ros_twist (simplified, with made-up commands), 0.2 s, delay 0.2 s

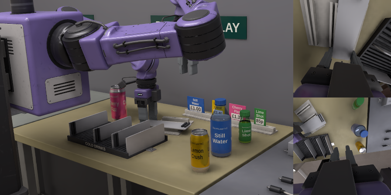R 386 -291 242, 0 0 -100, 5 -100 0, 24. L 448 -53 25, -1 -1 -100, -95 -30 1, 57. Base. Camera -572 -1102 494, 67 70 -25, 71 -70 -6

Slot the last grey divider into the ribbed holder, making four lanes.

right_twist: {linear: {x: 0.000, y: 0.000, z: 0.000}, angular: {x: 0.00, y: 0.00, z: 0.00}}
right_gripper: {position: 0.024}
left_twist: {linear: {x: 0.003, y: 0.001, z: 0.122}, angular: {x: 0.00, y: -0.13, z: -0.09}}
left_gripper: {position: 0.051}
cmd_vel: {linear: {x: 0.000, y: 0.000}, angular: {z: 0.00}}
